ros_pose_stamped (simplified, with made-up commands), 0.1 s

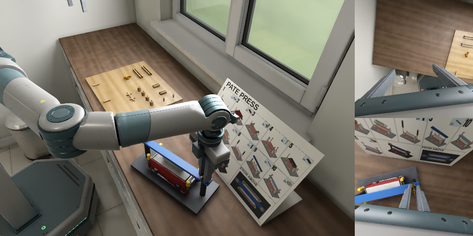R 333 -886 129, 0 0 -100, -35 -94 0, 16. L 676 256 292, 0 0 -100, 0 -100 0, 128. Base. Camera -72 -1119 795, 56 48 -68, 65 -76 0
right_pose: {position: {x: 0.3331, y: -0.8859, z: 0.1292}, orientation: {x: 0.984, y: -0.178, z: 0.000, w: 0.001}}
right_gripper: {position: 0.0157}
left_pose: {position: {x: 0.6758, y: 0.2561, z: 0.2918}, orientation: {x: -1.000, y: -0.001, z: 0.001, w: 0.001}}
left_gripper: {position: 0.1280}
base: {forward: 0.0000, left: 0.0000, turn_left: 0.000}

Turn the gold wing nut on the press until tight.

right_pose: {position: {x: 0.3328, y: -0.8853, z: 0.1310}, orientation: {x: 0.999, y: -0.052, z: 0.000, w: 0.001}}
right_gripper: {position: 0.0485}
left_pose: {position: {x: 0.6756, y: 0.2566, z: 0.2918}, orientation: {x: -1.000, y: -0.001, z: 0.001, w: 0.000}}
base: {forward: 0.0000, left: 0.0001, turn_left: 0.000}
